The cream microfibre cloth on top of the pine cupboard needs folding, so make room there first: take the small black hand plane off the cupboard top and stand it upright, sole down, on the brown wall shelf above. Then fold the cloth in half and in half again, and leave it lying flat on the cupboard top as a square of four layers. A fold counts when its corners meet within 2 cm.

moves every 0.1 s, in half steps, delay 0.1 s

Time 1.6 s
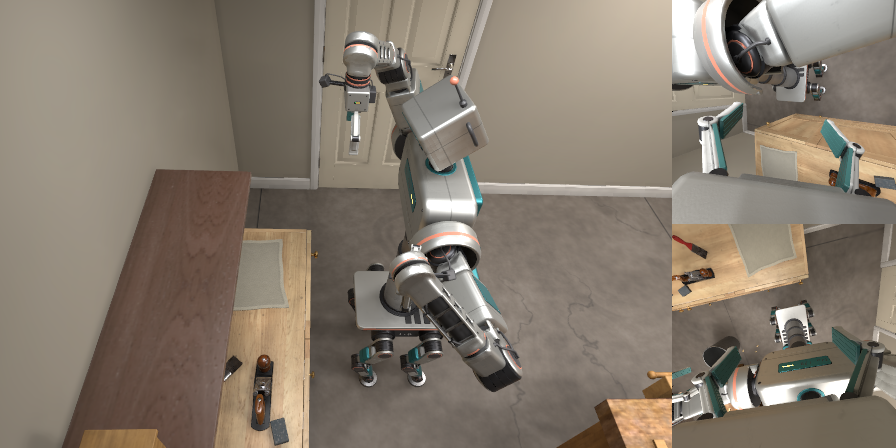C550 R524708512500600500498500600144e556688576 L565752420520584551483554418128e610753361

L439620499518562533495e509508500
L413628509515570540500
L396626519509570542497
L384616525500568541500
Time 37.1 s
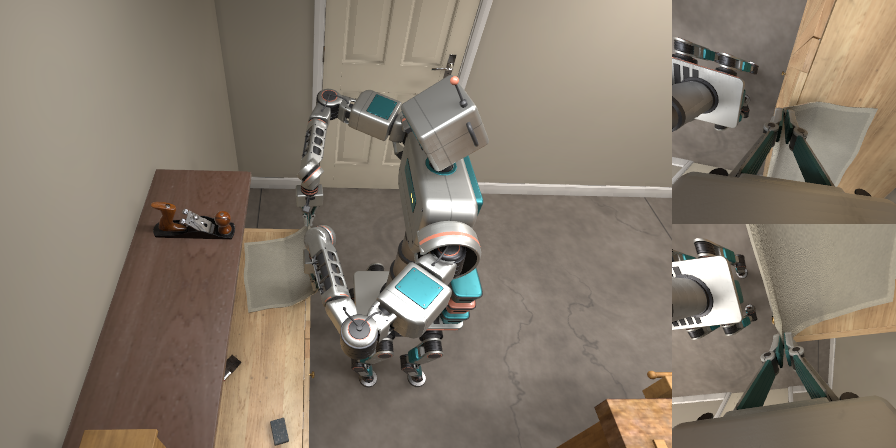C550 R493840542499600500401499488004e509759625 L503840469499600500401499489005e532775388

R512480502 L511480501
R472488496 L472488496
R440494492 L440494492
R413500489 L414500490
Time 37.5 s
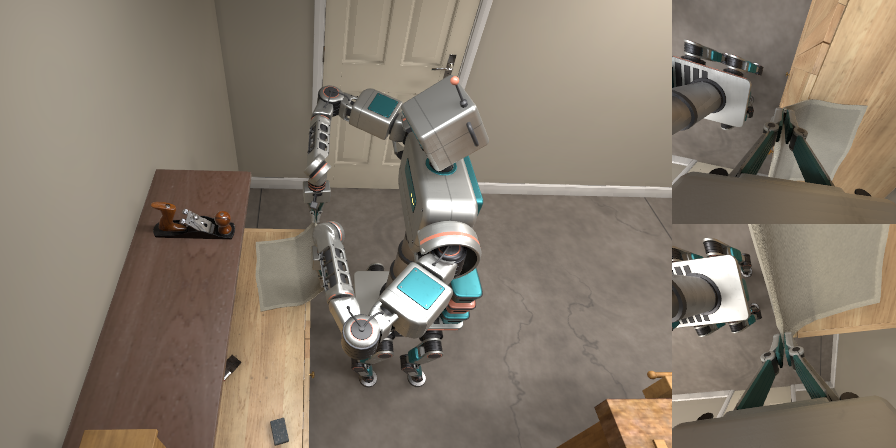C550 R499835543500600500401500488004e510757626 L509835469500600500401500488005e532774388

R398504487 L398504487
R390514488 L390512488
R390522488 L389522487
R395536488 L393536487
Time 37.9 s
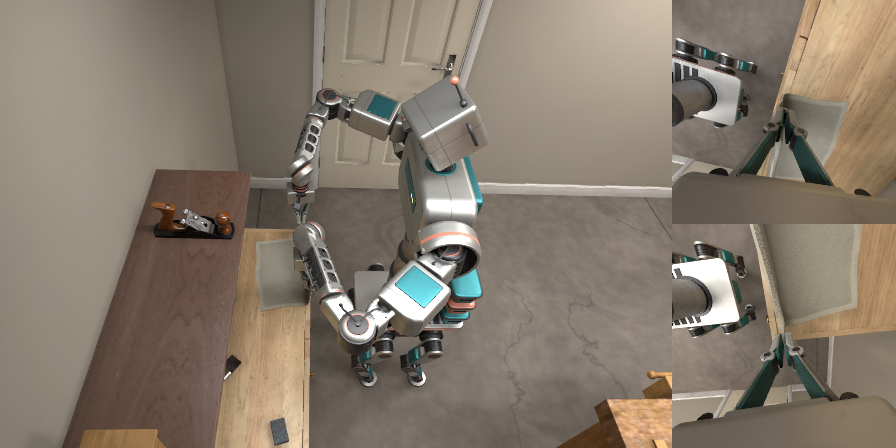C550 R486835541501600500401501488004e508757621 L496835468501600500401501488005e529773391

R398546487 L398548487
R404558488 L404558488
R410564490 L410564490
R420572493 L419570490
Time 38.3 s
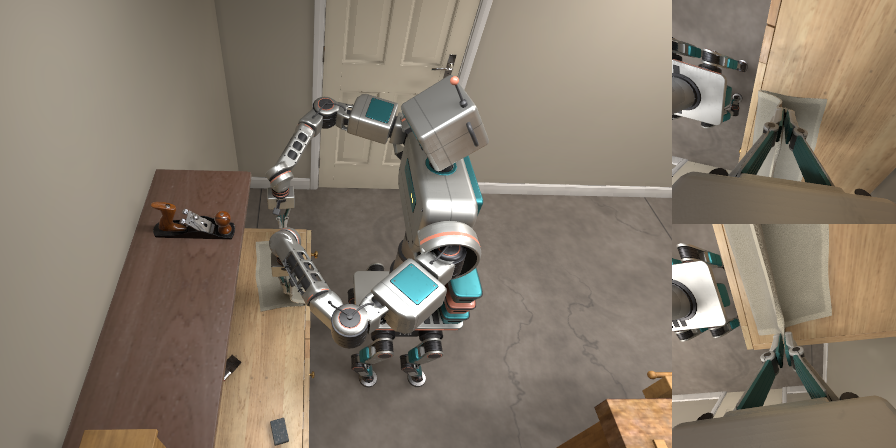C550 R468841539501600500401501488004e505762612 L478841466501600501401501488005e525775397

R430570494 L430568491
R453552495 L455552494
L477528496
hold
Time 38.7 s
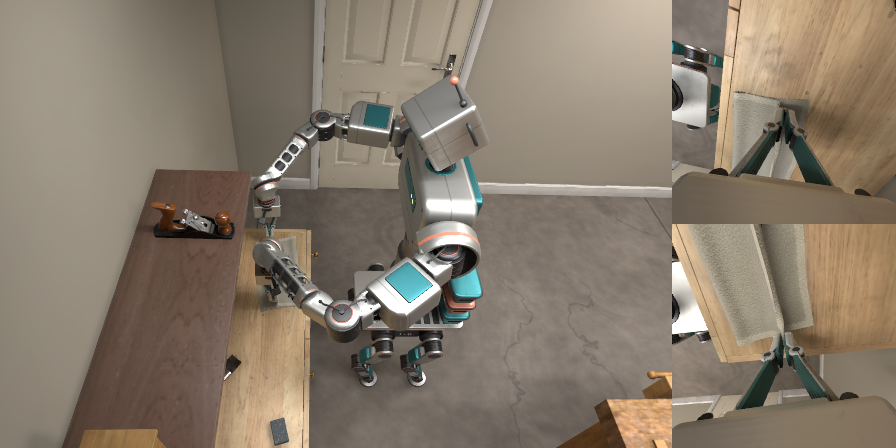C550 R454853538501600500401501488004e504770603 L464853464501600501401501488005e521780403

hold
hold
hold
R487508500500498500500 L491508500498496499500
